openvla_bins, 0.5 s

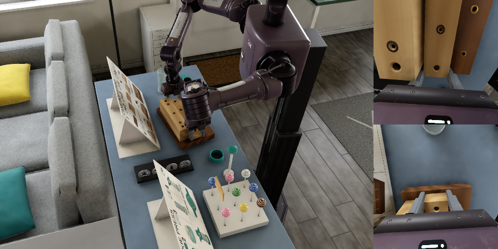R -68 -117 1800, -2 70 72, 89 -31 32, 50. L 47 51 1638, -2 70 71, 90 -31 32, 50. Base. Camera 1257, 2 -70 -71

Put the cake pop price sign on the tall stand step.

128 129 128 128 128 128 162 128 128 128 128 128 128 162 128 128 128
